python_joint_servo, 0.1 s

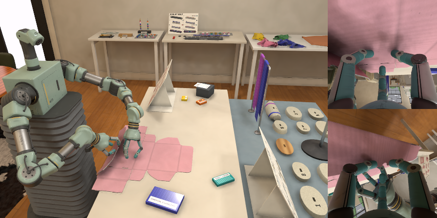R joints 31 45 -46 126 -146 74 135, 441 -95 68, 36 60 -72, -4 78 63, 34, tips 0 -22 145, 23 13 146, -23 14 146. L joints 71 7 -88 65 -105 71 52, 530 -109 25, -8 -49 -87, 93 27 -24, 46, tips 0 31 146, 26 -16 146, -28 -16 147. Torso joints 350. Base. Camera 896 -1203 942, -13 86 -48, 99 14 -2
right.servo_j([0.548, 0.781, -0.806, 2.199, -2.546, 1.299, 2.351])
right.gripper.move(0.034)
right.move_thumb(0.000, -0.022, 0.145)
right.move_index(0.023, 0.013, 0.146)
right.move_middle(-0.023, 0.014, 0.146)
left.servo_j([1.236, 0.115, -1.527, 1.139, -1.838, 1.238, 0.905])
left.gripper.move(0.046)
left.move_thumb(0.000, 0.031, 0.146)
left.move_index(0.026, -0.016, 0.146)
left.move_middle(-0.028, -0.016, 0.147)
torso.move(0.350)
base.move(0.000, 0.000, 0.000)

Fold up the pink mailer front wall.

right.servo_j([0.551, 0.777, -0.811, 2.168, -2.533, 1.283, 2.320])
right.gripper.move(0.045)
right.move_thumb(0.000, -0.037, 0.148)
right.move_index(0.024, 0.014, 0.147)
right.move_middle(-0.025, 0.014, 0.146)
left.servo_j([1.207, 0.100, -1.530, 1.089, -1.829, 1.229, 0.871])
left.gripper.move(0.060)
left.move_thumb(0.000, 0.045, 0.149)
left.move_index(0.036, -0.009, 0.148)
left.move_middle(-0.027, -0.016, 0.146)
torso.move(0.349)
